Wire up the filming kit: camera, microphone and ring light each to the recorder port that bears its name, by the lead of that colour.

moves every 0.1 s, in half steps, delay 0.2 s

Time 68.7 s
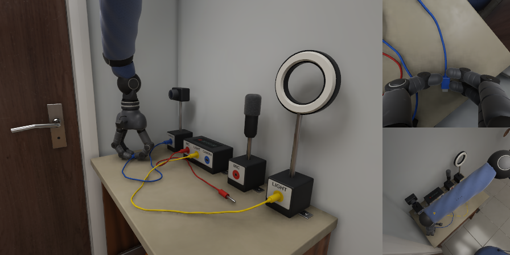C513 R446575436501600501404500528008t500482658i515508660m485517660e472438341

R549442451520520498500m500486493e572464412
R559462439525524495500e580476399
R564478436525526495500t500517490e579490397
R567488435523528495500e571500403
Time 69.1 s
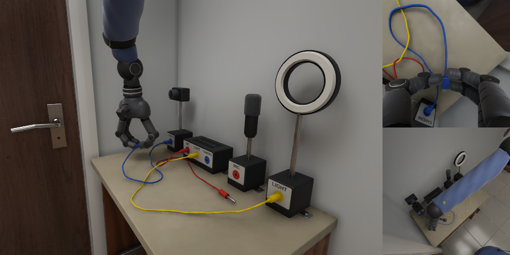C513 R454563429504599513408499538008t500482658i515508660m485516660e482429328

R575496436516532497500e559506414
R579502437506534500500e548510427
R578510445496534505500e535518448
R573514454486532510500e525522468
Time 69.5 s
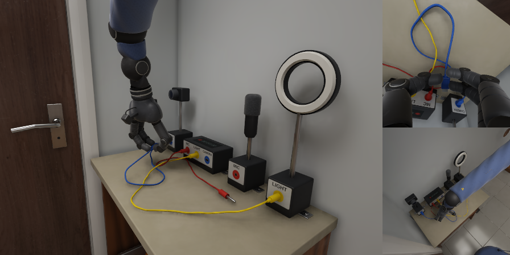C513 R470561415511596525418495557008t500482658i515508660m485516660e496427307

R568518463480528517500e517530485
R568518471479526519500e513530493
R569518480481522519500e508532502
R566516489484520516500e503530509
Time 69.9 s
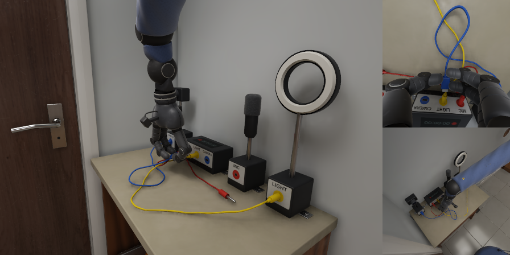C513 R486565405506599513433494574008t500482658i515508660m485516660e502431299

R554510502491512510500
R538502514494506505500
R517496514
hold
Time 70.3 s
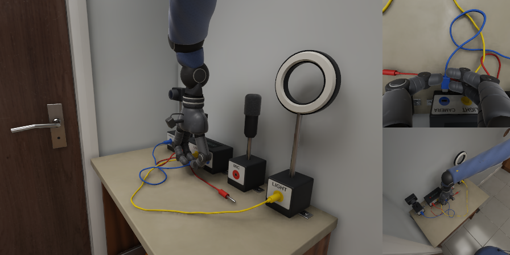C513 R499568404497600504443495582008t500482658i515508660m485516660e504436299

R497496501
hold
hold
hold
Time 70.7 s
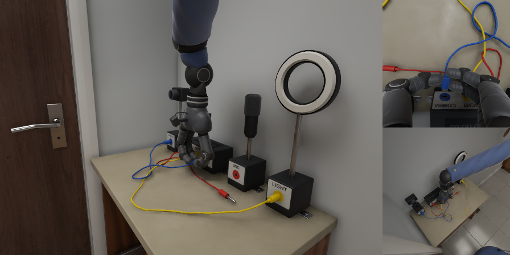C513 R500568405497600503444495583008t500482658i515508660m485516660e503437301

R499498502
R501498503501498503500
R505498504501498504500
R505498504500498506500
R505498506500496506500
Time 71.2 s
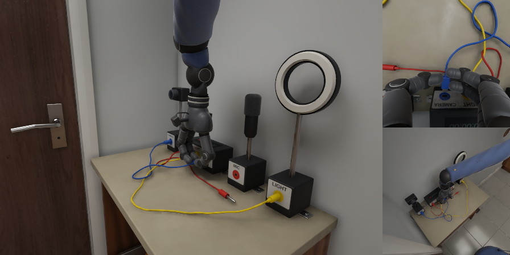C513 R501568405495600504443494582008t500482658i515508660m485516660e503437301

R505498506501496504500
R505498506501498504500
R505498506499500502500
R505496506
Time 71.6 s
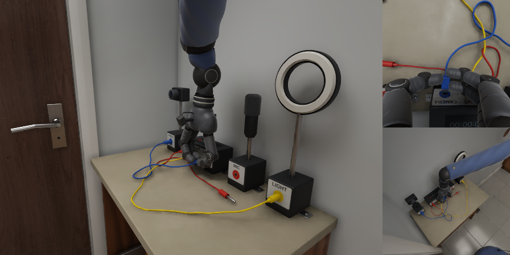C513 R502568406491600504442492581008t500482658i515508660m485516660e503439301

R501496504
R499496504
R499498502
R500498500
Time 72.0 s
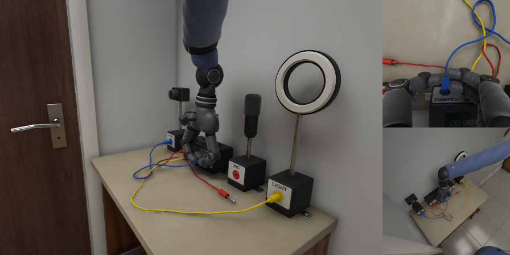C513 R504568407490599504442492581008t500482658i515508660m485516660e503439302

R503496499
R502496501
R501498503
R503498505
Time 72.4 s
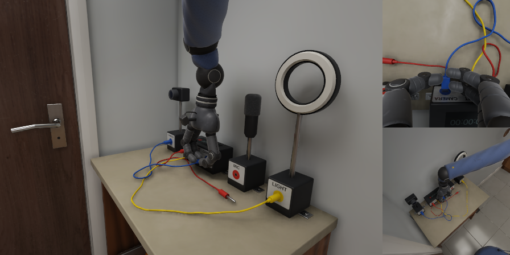C513 R504568407491599504442492581007t500482658i515508660m485516660e503439302

R506496508
R510496509
R512496510
R513496511
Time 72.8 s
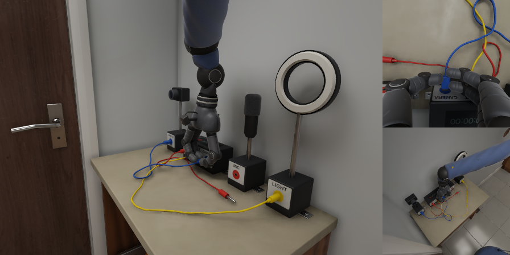C513 R505568408490599503442492581008t500482658i515508660m485516660e503440303

R512498510
R515496513
R519496514
R497498501500500500500
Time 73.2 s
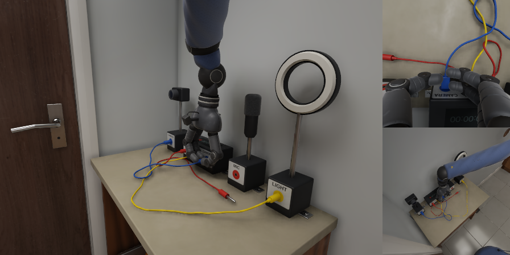C513 R505568409491599504441491580008t500482658i515508660m485516660e502440304

R498498499500502500500
hold
hold
hold
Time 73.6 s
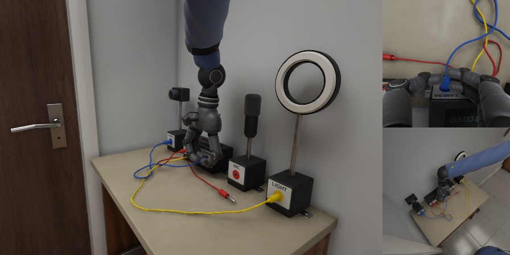C513 R505568409491599504441491580007t500482658i515508660m485516660e503440303

hold
R496496499500500500500
hold
hold
hold
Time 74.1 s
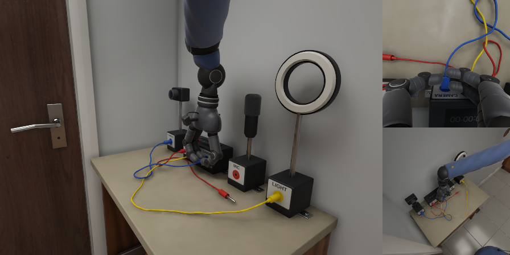C513 R505568408491600505441491580007t500482658i515508660m485516660e503440303

Rt500517490m500485493
R497496501t500512493i500492494m500490495
R497496501497502501500t500503497i500503498m500498498
Rt500497500i500511500m500504500
Rt500496500i500513500m500504499
Rt500495501i500511501m500504500
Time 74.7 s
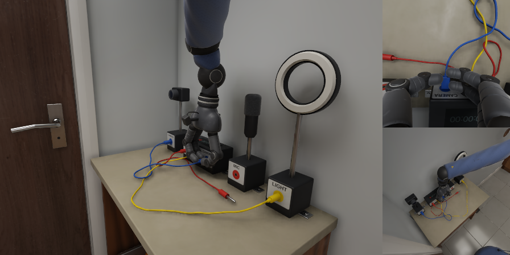C513 R505568408491599504441492580008t500482658i515509660m485516660e503440303

Ri500505501m500503500
Rt500499500i500501500m500503500
hold
R497496501t500501500
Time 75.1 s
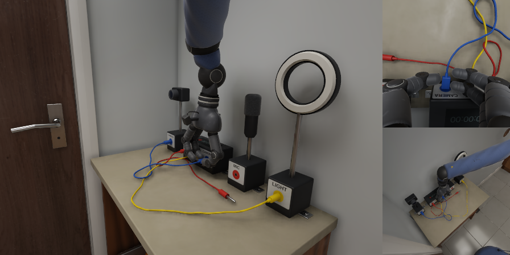C513 R505568408491599503441492581021t500477659i515521660m485520660e502440303

R496492499t500499500i500502500m500504500
R491474495
R485456489501502498500t500497500i500503500m500505501
R479450468506508494500t500498500m500501500
R477456447512514487500i500501500
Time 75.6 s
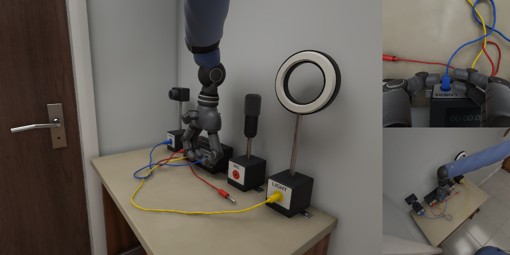C513 R505566408491599503442492581023t500477658i515522660m485524660e503439302

R479468435516520482500m500498500e535476404
R484484432517522480500e530486411
R493496431512526481500e523492428
R507498431505528485500e514492448
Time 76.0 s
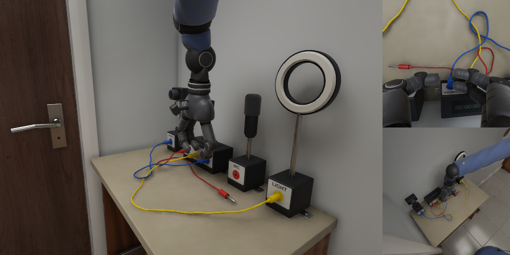C513 R501557398500599512448490585027t500475658i515524660m485525660e508432287

R525502441492528491500
R542506453481526500500
R550508468476522509500
R549508478476520511500
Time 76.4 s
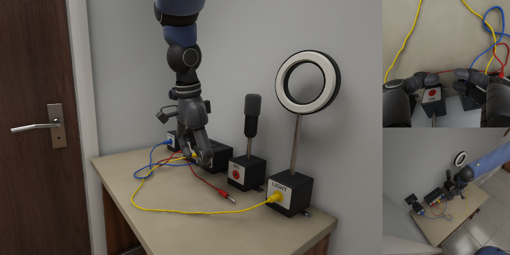C513 R504557384514598514465492593026t500475658i515524660m485524660e511430275

R538506485480516510500
R524502491485512508500
R513498493e493502521
hold
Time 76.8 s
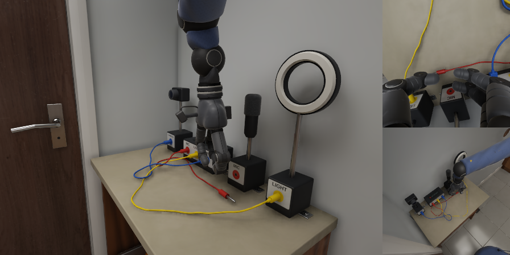C513 R514559378508600497479504598026t500475658i515524660m485524660e510432280

hold
hold
hold
hold
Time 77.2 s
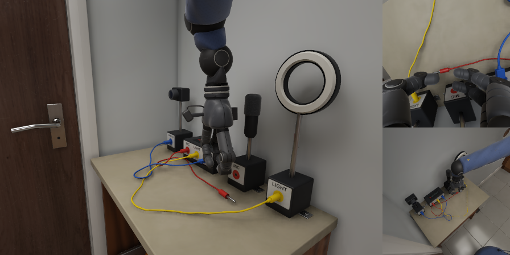C513 R516559377506600494481507598026t500475658i515524660m485524660e509431282

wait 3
R497512503
R496530505
R494546505500498500500
R496550505
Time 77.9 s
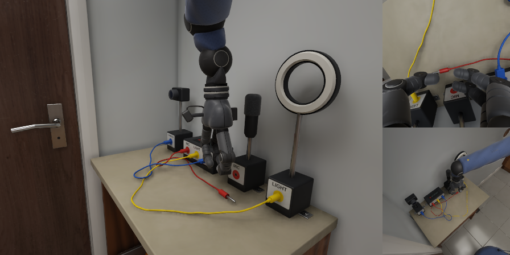C513 R516560378506600494481507598026t500475658i515524660m485524660e509432283

R495548503
R497540501e503530511
R497530501e501522509
R496520499e503520505
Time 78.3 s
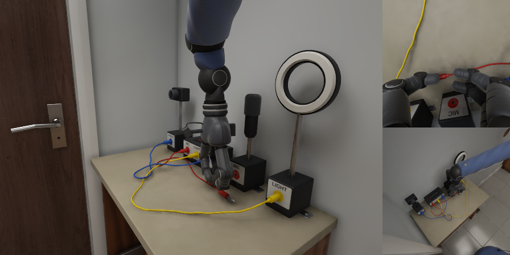C513 R515571379506600494480508598026t500475658i515524660m485524660e510439285

R489508494e503512499
R481500488e504506493
R472498483e504500487
R467498479
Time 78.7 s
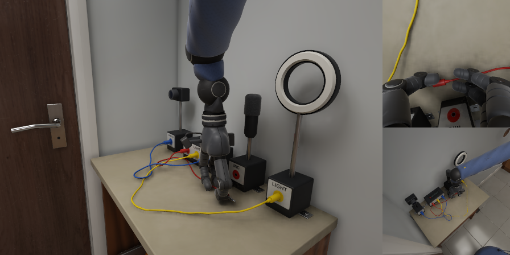C513 R515576378506600494480507598026t500475658i515524660m485524660e511442286

R469498480
R475492486
R487474494
R497454501500504500500
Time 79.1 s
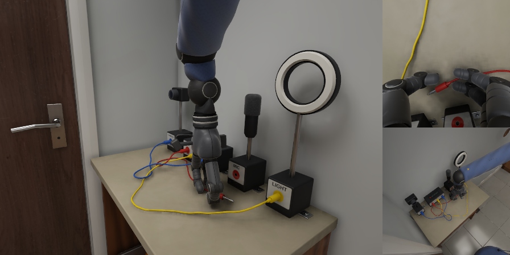C513 R509576374507600494481507598026t500475658i515524660m485524660e512441283

R499448502500516500500
R499458502502528501500e500488494
R501472503503534499500
R499480502501538498500
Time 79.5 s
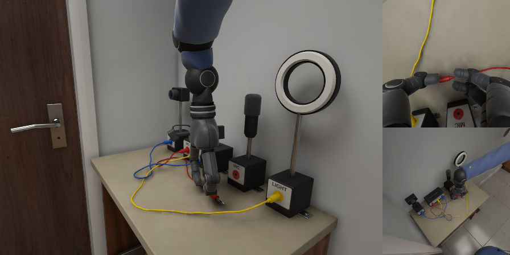C513 R508569374506600494485507599026t500475658i515524660m485524660e512437281

R497488501501538498500
R497490501503538499500
R498492499503538499500e503508499
R497490501501536498500e496490507
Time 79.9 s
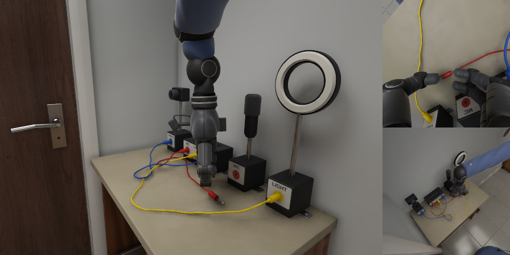C513 R508565374506600494512505599026t500475658i515524660m485524660e512437279

R497490503501536496500e489476513
R497490501501538496500e493486508
R498492499501538498500e499502502
R500492500501538498500
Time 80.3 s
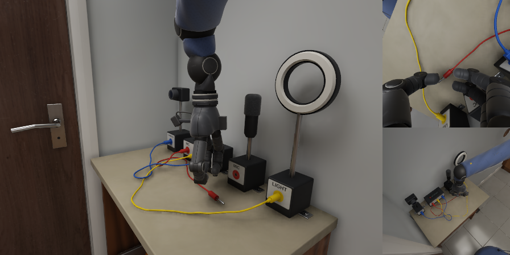C513 R508563374506600494538504592026t500475658i515524660m485524660e511435280

R499492502501536498500
R499492502501536496500
R497492501501536496500
R497490501499534497500
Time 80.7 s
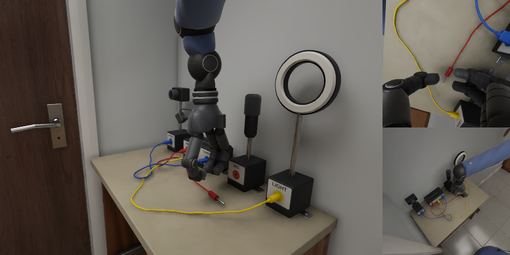C513 R509562374505600493562502578026t500475658i515524660m485524660e511435280

R497492501499528497500
R497494501501520498500
R496496499501510498500e499500504
R496496499500504500500
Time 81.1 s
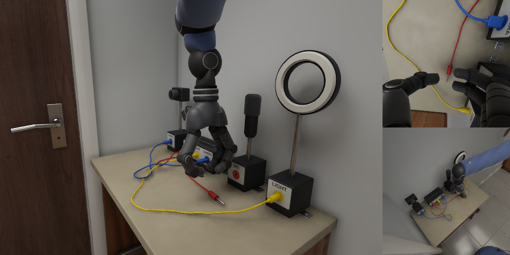C513 R509561374506599491580501561026t500475658i515524660m485524660e512437280

hold
hold
R501514503
R505530504500502500500
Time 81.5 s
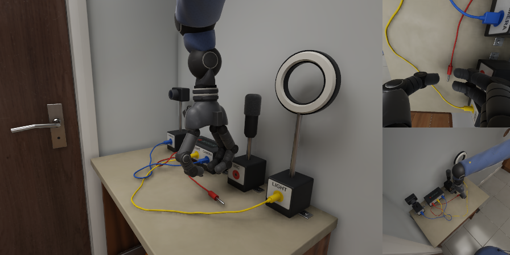C513 R509561374505599491583500556026t500475658i515524660m485524660e511436280

R507546504501504498500
R505550504501504498500
R501548503
R499540502e500524513
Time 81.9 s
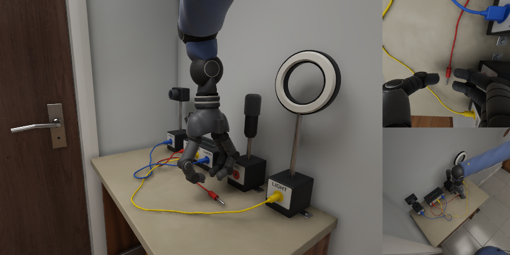C513 R510566375505599491583500555026t500475658i515524660m485524660e512441282

R497528501e498516512
R497516501e500514506
Re501514503
hold
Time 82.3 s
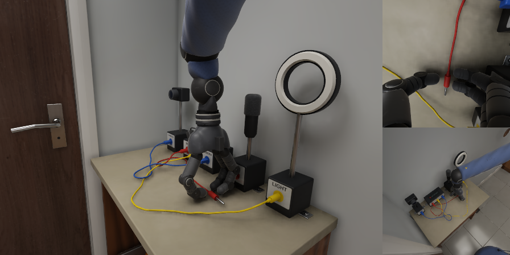C513 R511576375506599491584500555026t500475658i515524660m485524660e512446284

hold
Rt500504500i500497501m500496500
R496500499498502499500t500505500i500496501m500495500
Rm500495500
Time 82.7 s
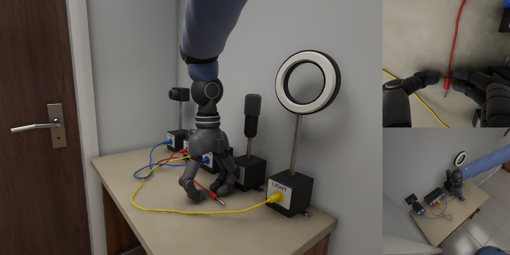C513 R511577375506599492584500555026t500475658i515523659m485524660e512446284

Rt500503500i500496501m500495500
Rt500503500i500496501m500495500
Rt500503500i500496501m500495500
Rt500503500i500496501m500495500
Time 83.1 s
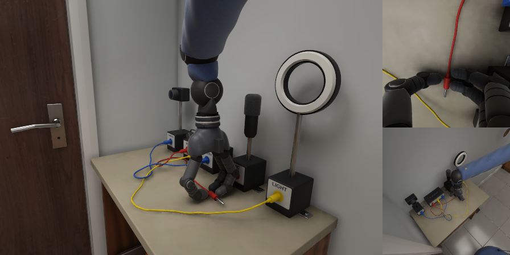C513 R511577375506599491584500554016t500480658i515519659m485518660e512446284

Rt500504500i500496501m500495500
Rt500504500i500496501m500495500
Rt500499500i500496501m500501500
Ri500496501
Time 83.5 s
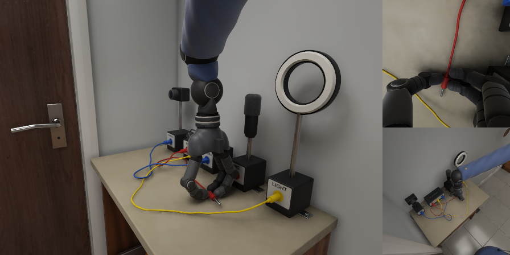C513 R511577375506599491584500554008t500483659i515514659m485513660e512446284

Rt500503498i500499499m500497498
Rt500508496i500497498m500493497
Rt500512494i500494496m500490495
Rt500511494m500490495
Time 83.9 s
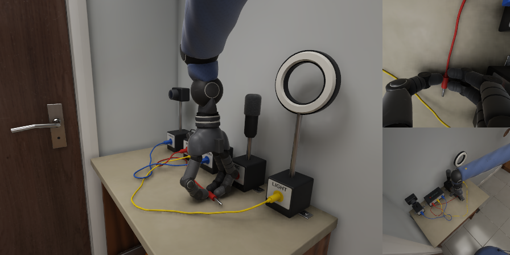C513 R511577375506599491584500554007t500483659i515512659m485513660e512446284

hold
Ri500493497
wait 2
R497480501500498500500
R498460499501496498500
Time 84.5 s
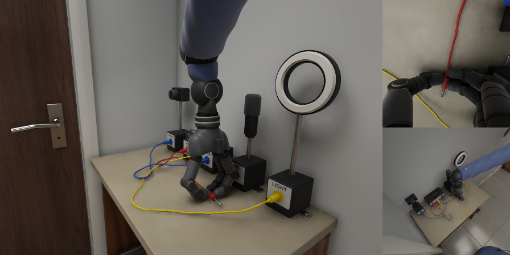C513 R511577375506599491584500554004t500485658i515512659m485512660e512446284

R496448499502488494500
R494450498502476492500
R492460498503468490500
R493472496504466489500e498470485
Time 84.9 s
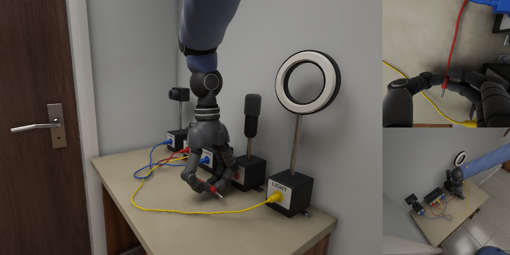C513 R511571375508599492582498557004t500485658i515512659m485512660e512442282

R495482496506464487500e500472481
R495486496506464489500
R493490496507464490500
R493492496507464490500
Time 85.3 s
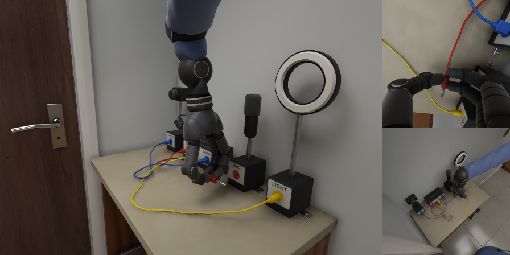C513 R510564374517599498565490575004t500485658i515512659m485512660e512435279

R493492496509464492500
R493492496508464494500
R495494494506462495500e509496459
R495496496503462497500
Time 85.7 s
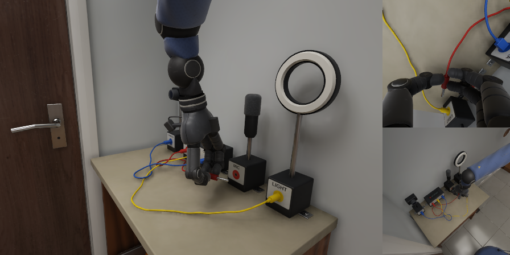C513 R510563374523597509542482589004t500485658i515512659m485512660e513433272

R494498498503462499500
R497500497502462501500
R499502497499462502500
R499502497497462501500e504502482
